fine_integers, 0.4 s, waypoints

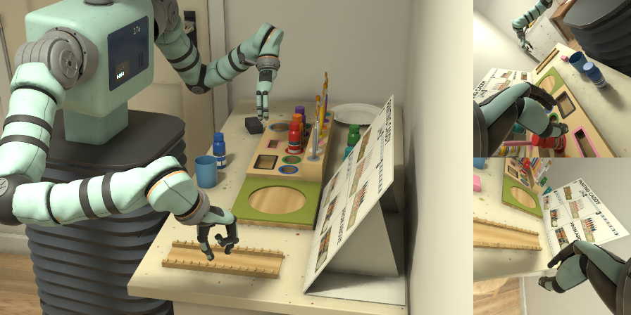R 453 -360 121, 0 0 -100, 63 77 0, 12, tips 13 22 104, 13 57 106, 5 36 62. L 329 268 137, 2 0 -100, -26 97 0, 38, tips 13 -15 105, 18 -65 106, 3 -65 105. Base. Camera 843 -1239 780, -33 84 -44, 94 35 -3
45309,-35982,12133,10555,29556,2,1155,1277,2232,10450,1259,5650,10566,532,3645,6239,32899,26767,13673,-4040,30972,-23,3762,1308,-1451,10480,1820,-6476,10564,336,-6471,10539,0,0,0

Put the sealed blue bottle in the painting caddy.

45296,-35990,12140,10557,29556,19,1146,1288,2241,10450,1244,5637,10561,528,3653,6258,26203,20802,13706,2890,31273,-89,3797,1316,-1424,10481,1819,-6511,10560,338,-6502,10534,0,-9,0
